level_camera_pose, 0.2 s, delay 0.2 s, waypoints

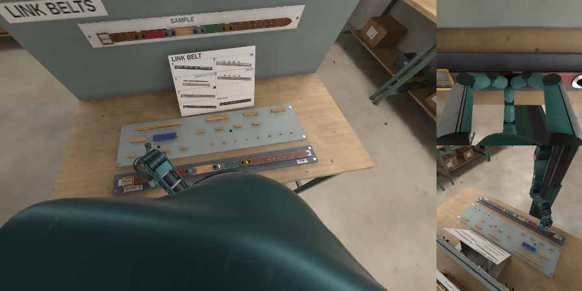R -270 716 220, 0 100 0, 94 0 -35, 7, tips 0 -12 136, 11 6 135, -10 6 135. Base. Head 19 62. Camera 743, 0 89 46, 100 0 0
R432679305500600500594500465007t500500500i500500500m500500500 B500500500 E500500

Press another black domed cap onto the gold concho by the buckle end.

R432681305500600500594500465000t500505497i491495493m509495493 E499500
